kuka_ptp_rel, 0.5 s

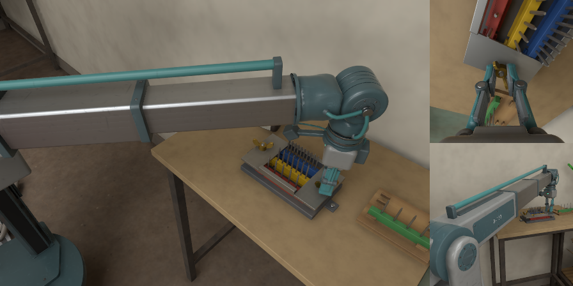R joints -45 94 221 218 0 -94 18, 679 637 58, 0 0 -100, -46 89 0, 17. Torso joints 530. Base. Camera 830 180 609, -52 48 -71, 70 71 -2

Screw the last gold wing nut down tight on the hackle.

PTP_REL {A1 -0.03, A2 -0.01, A3 0.0, A4 0.2, A5 -0.01, A6 -0.03, A7 38.05}
GRIP(0.0)
